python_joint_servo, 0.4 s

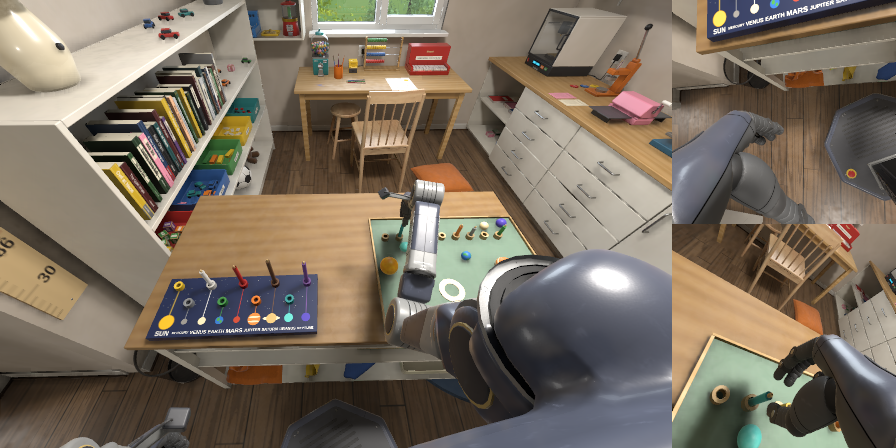R joints 23 29 17 79 -8 -70 -1, 515 -498 116, 0 0 -100, 78 -63 0, 27, tips 15 26 124, 24 67 126, 6 68 125, -10 40 66, -21 39 59. L joints 10 -25 0 140 0 -110 0, 187 213 136, -52 -9 -85, -84 -14 53, 96, tips 15 12 123, 21 -106 124, 4 -106 125, -13 -107 122, -28 -104 102. Torso joints 650. Base. Head -26 48. Camera 103 -36 729, 60 -30 -74, -45 -90 0
right.servo_j([0.393, 0.508, 0.300, 1.377, -0.132, -1.213, -0.025])
right.gripper.move(0.027)
right.move_thumb(0.015, 0.026, 0.124)
right.move_index(0.024, 0.067, 0.126)
right.move_middle(0.006, 0.068, 0.125)
right.move_ring(-0.010, 0.040, 0.066)
right.move_little(-0.021, 0.039, 0.059)
left.servo_j([0.177, -0.440, 0.005, 2.446, 0.006, -1.916, -0.007])
left.gripper.move(0.096)
left.move_thumb(0.015, 0.012, 0.123)
left.move_index(0.021, -0.106, 0.124)
left.move_middle(0.004, -0.106, 0.125)
left.move_ring(-0.013, -0.107, 0.122)
left.move_little(-0.028, -0.104, 0.102)
torso.move(0.650)
base.move(0.000, 0.000, 0.000)
head.move(-0.461, 0.837)

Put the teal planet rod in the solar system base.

right.servo_j([0.392, 0.469, 0.304, 1.324, -0.125, -1.124, -0.019])
right.move_index(0.024, 0.068, 0.125)
right.move_middle(0.006, 0.067, 0.125)
head.move(-0.460, 0.837)
